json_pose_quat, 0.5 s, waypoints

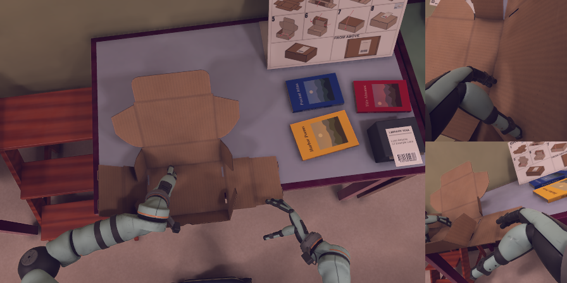R 406 -201 52, 16 91 -39, 98 -18 -2, 81, tips 13 -10 103, 18 89 104, 4 90 105. L 531 92 13, 18 28 -94, -88 47 -3, 81, tips 13 11 103, 18 -86 105, 3 -89 105. Base. Camera 310 -72 1084, 31 1 -95, -6 -100 -3
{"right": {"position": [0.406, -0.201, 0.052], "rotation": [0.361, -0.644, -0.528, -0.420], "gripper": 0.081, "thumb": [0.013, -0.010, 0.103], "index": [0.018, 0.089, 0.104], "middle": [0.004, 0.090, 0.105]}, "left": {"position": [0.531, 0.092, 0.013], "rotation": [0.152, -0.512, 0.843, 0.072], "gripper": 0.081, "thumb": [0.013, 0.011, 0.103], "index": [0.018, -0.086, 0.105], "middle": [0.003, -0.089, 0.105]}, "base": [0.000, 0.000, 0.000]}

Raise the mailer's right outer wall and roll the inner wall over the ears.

{"right": {"position": [0.376, -0.213, 0.027], "rotation": [0.364, -0.637, -0.465, -0.495], "index": [0.018, 0.090, 0.104], "middle": [0.004, 0.089, 0.105]}, "left": {"position": [0.530, 0.094, 0.002], "rotation": [0.149, -0.512, 0.843, 0.074], "gripper": 0.071, "thumb": [0.022, -0.002, 0.106], "index": [0.020, -0.074, 0.108]}}
